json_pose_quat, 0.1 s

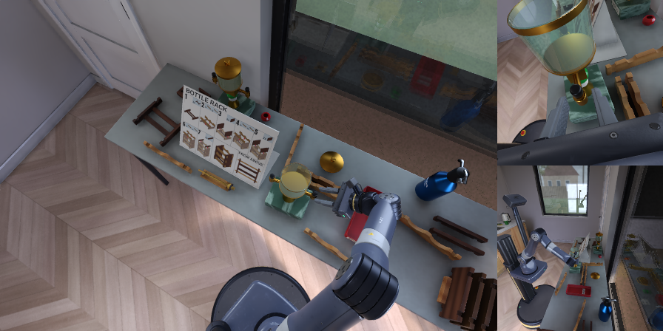R 514 187 1006, -23 75 -62, 96 28 -1, 36. Base. Camera 175 172 1934, 25 28 -92, 67 -74 -4
{"arm": {"position": [0.514, 0.187, 1.006], "rotation": [0.353, -0.541, -0.718, -0.259], "gripper": 0.036}, "base": [0.000, 0.000, 0.000]}

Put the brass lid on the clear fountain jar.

{"arm": {"position": [0.537, 0.176, 1.018], "rotation": [0.345, -0.563, -0.701, -0.269], "gripper": 0.044}}
